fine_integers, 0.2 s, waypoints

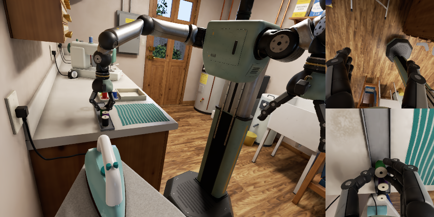R 664 -202 49, 1 0 -100, -99 12 -1, 24, tips 0 -19 144, 23 16 146, 0 23 147, -23 16 146. L 348 438 221, 0 0 -100, 0 -100 0, 126, tips 0 76 145, 23 -74 147, 0 -74 147, -23 -74 147. Base. Camera 855 566 391, -54 -75 -38, -84 53 12
66358,-20213,4902,-20709,23470,-77,2425,0,-1920,14381,2303,1589,14561,0,2275,14704,-2303,1591,14561,34839,43834,22066,31390,9,-34,12610,0,7575,14485,2303,-7409,14653,0,-7409,14653,-2303,-7409,14653,0,0,0

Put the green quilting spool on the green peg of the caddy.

66388,-20197,5427,-20791,23549,-41,1045,0,-1381,14187,2303,1560,14558,0,1386,14475,-2303,1562,14558,34871,43848,22050,31402,17,-19,12610,0,7575,14485,2303,-7410,14652,0,-7410,14652,-2303,-7410,14652,46,1,6
